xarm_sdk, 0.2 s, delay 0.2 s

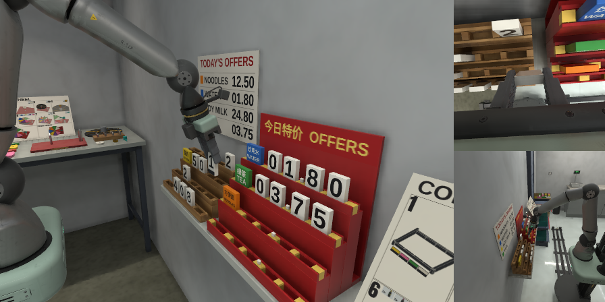R 517 -66 186, 34 1 -94, 1 -100 0, 35. Base. Camera 184 -683 408, 50 82 -28, 85 -52 0
arm.set_servo_cartesian([516.6, -65.6, 186.3, -179.9, -20.0, 0.6])
arm.set_gripper_position(270)
base.move(0.0, 0.0, 0.0)

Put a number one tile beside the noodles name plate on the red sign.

arm.set_servo_cartesian([517.1, -163.6, 194.7, -180.0, -20.0, 0.5])
arm.set_gripper_position(201)
base.move(0.0, 0.1, 0.0)
